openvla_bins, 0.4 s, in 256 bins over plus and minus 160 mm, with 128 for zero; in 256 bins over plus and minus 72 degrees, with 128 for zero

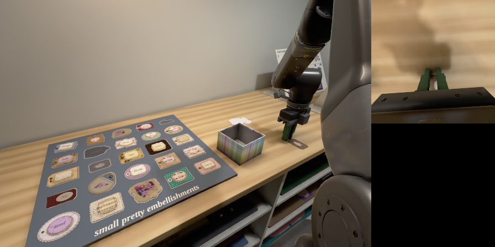R 396 52 694, 1 87 49, 88 -24 41, 14. Base. Camera 403, -1 -87 -49

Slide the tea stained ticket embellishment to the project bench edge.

137 137 112 128 128 128 32 128 128 128
